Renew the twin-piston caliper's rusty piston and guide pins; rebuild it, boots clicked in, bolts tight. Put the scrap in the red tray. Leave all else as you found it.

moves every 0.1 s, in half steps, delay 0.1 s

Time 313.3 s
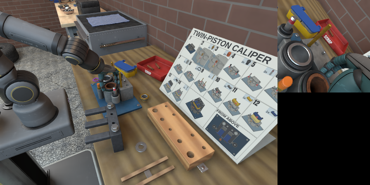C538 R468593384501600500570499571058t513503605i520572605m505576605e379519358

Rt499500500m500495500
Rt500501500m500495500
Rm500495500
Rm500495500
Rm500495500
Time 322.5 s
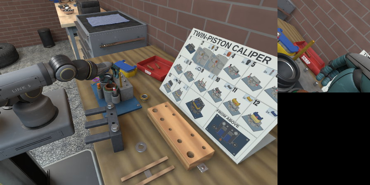C538 R471587387529591530563458565020t513523604i520555605m505556605e379559309

hold
R502506501
R502516501
R502526501
R502532501
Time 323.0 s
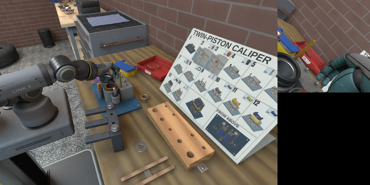C538 R471588387529591530563458565020t513523604i520555605m505556605e379559309

R500532500
R498530499
R498522499
hold
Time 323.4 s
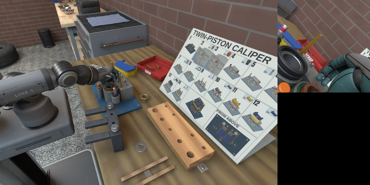C538 R471593387529591530563458565020t513523604i520555605m505556605e378559309

hold
hold
hold
Rt500502500i500496500m500496500
Rt500503500i500495500m500495500
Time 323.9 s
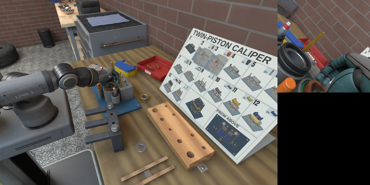C538 R471593387529591530563458565018t513525604i520555605m505556605e378559309

Rm500495500
Rt500503501i500495500m500495500
Rt500503500i500495500m500495500
Rt500503500i500495500m500495500
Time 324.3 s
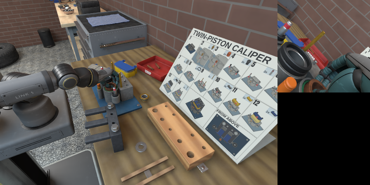C538 R471594387530591530563458565009t513528604i520550605m505550606e378559309

Rt500505500i500499500m500494500
Rm500498499
Rt500504500m500499499
Rt500505500
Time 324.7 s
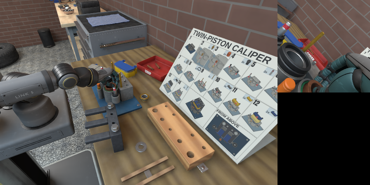C538 R471593387530590530563457565004t513532605i520549606m505549606e378559309

Rt501515494i498490497m499489495
Rt505534479i496480490m498478488
Rt510545458i493471482m497470479
Rt511545457i493471481m497471479
Rm497471478
R504498502t510543459m497470477
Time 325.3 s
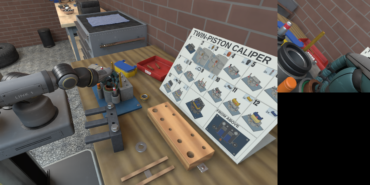C538 R471594386530591530563458565000t513538603i521547605m506548606e378560309

R505494503t510542460i492471481
R505488503
R505484503
R505480503
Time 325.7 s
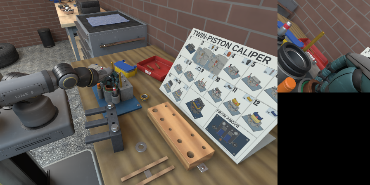C538 R471593387529591530563458565000t513537603i521546605m505547606e378559309

R505476503
R504474502t511544459m497472479
R504474502
hold
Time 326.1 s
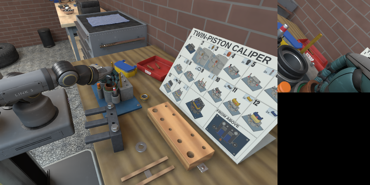C538 R471591387529591530564459565000t513536603i521546605m505546606e379559309

hold
hold
hold
hold
Rt506534477i495481490m498480487
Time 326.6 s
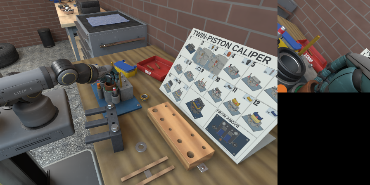C538 R471590387529591530564458565000t513536603i521546605m505546606e379559309

Rt501509496i499495498m500495497
Rt500499500i500501500m500501500
Rt500499500i500502500
Rt500500499i500502500m500502500
Rt500500499i500503500m500503500
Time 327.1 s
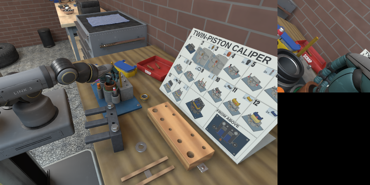C538 R471589387530591530563458565003t513532604i521548605m506548606e379559309

Rt501495499i500507500m500507499
Rt500491500i500507500m500507499
Rt500491501i500504500
Rt500495501m500502500
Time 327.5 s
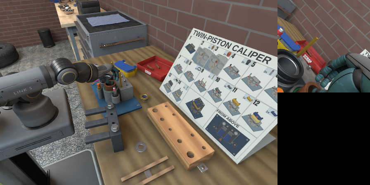C538 R471589387530591530563458565017t513525604i521554605m506554605e379559309

R502496501t500499501i499500500
R502484501
R500474500496500503500
R498470499491500509500
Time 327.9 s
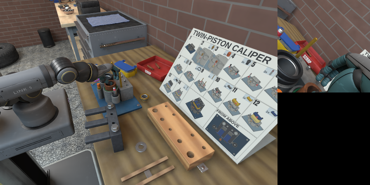C538 R471588387529591530563458565018t513524605i520554605m506555605e379558309

R497474496483500516500
R496482495476500524500
R497490494471500530500
R495496493467500532500
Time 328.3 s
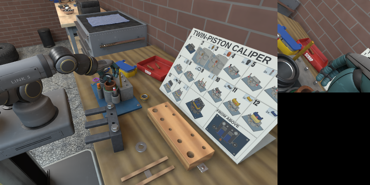C538 R470585386520596521567471568018t513524605i520554605m506555605e381552312

R495498493466500534500
R495500493468500531500
R496498495474500525500
R497498496483500516500
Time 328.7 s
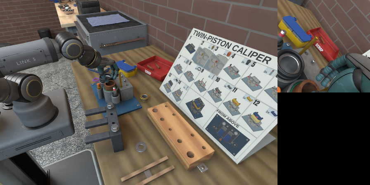C538 R469585384504600504570494571018t513524605i520554605m506555605e387544317

hold
R500500500
hold
hold
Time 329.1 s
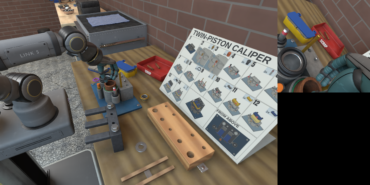C538 R468584384500600500570500571018t513524605i520554605m506555605e388542318

Rt500496500i500504500m500504500
Rt500491500i500510500m500509500
Rt500486500i500515500m500514500
Rt500483500i500517500m500517500
Rm500512500
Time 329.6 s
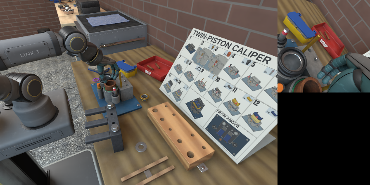C538 R468584384500600500570500571038t513514605i520565605m506565605e388542318

hold
hold
hold
R502504501
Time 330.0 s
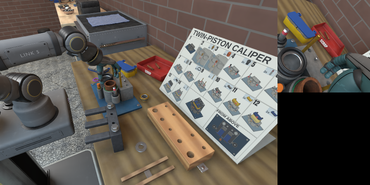C538 R468584384500600500570500571057t513504605i520574605m506574605e388542318

R500514500
R500526500
R500534500
R499536502
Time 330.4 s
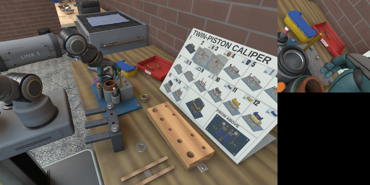C538 R468587384500600500570500572058t513504605i520574605m506574605e388542318

R500534500
R502528501
R502520501
hold
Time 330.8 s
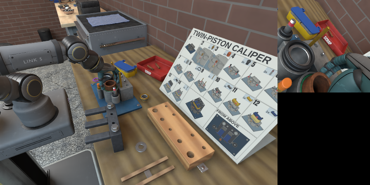C538 R468592384500600500570500571058t513504605i520574605m506574605e388542318

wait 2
Rt500501500i500499500m500499500
R502500501499500502500t500505500i500495500m500495500
hold
Ri500495500m500495500
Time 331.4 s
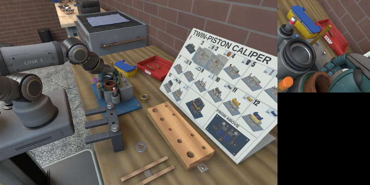C538 R468592384500600500570500571054t513506605i520572605m506572605e388541319

Rt500504500i500495500m500499500
Rt500504500i500495500m499500500
Rt500504500i500495500m499500500
Rt500499500i500495500
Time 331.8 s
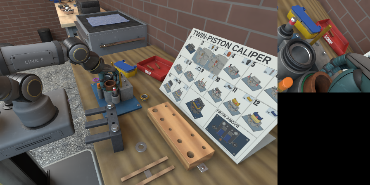C538 R468592384500600500570500572047t513510605i520566605m505572605e388541319

Rt500511499m500494499
Rt502528494i499487498m500486497
Rt504542485i498480495m500479494
R502498501t504542484i498478494
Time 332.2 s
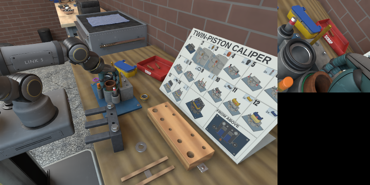C538 R468592384500600500570500572040t513513604i520565605m505566604e388541319

R502494501t505543482i497475493m500480494
R502490501
R502486501i497475493
R502482501e502504496
R502478501
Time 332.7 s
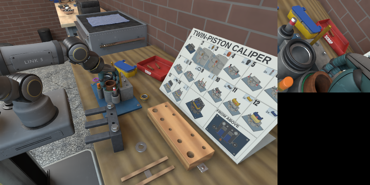C538 R468592384499600500570501572040t513514605i520566605m505566605e388542318

R502474501
R504474502497500501500
R503476504495500506500
R503478504487500511500
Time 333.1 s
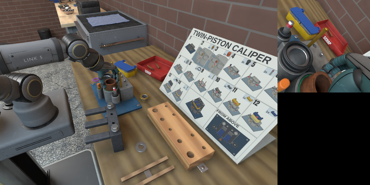C538 R468589384499600499570502571040t513514605i520566605m505567605e388541319

R504470505485500515500
R503472506482500518500
R503472506483500516500
R502478505486500513500i497474492m500478492
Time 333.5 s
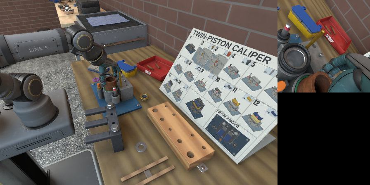C538 R469586384491599491569513571040t513514605i521566606m505567605e393537323

R502480501
R501480498
R498480499
R500480500
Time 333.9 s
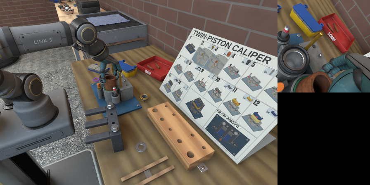C538 R469584384487598487569518570040t513514605i521566606m506567605e394535325

R500480500
R500480500
R500480500
R500480500
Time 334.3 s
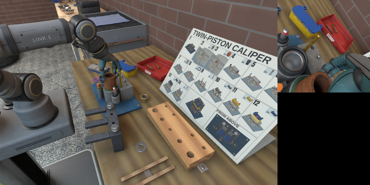C538 R468582384487598487569518570040t513514605i521566605m506567605e394535325

R500476500502500496500
R498470499505500494500
R499458497509500491500e489516483
R499450497512500490500
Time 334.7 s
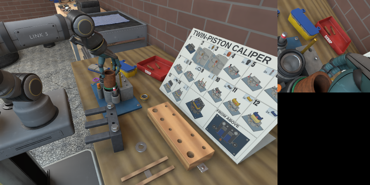C538 R468578384490599489569515571040t513514605i521566605m506567605e393535324

R499448497512500490500t506542482
R499448497510500489500
R498460499508500493500
R500474500
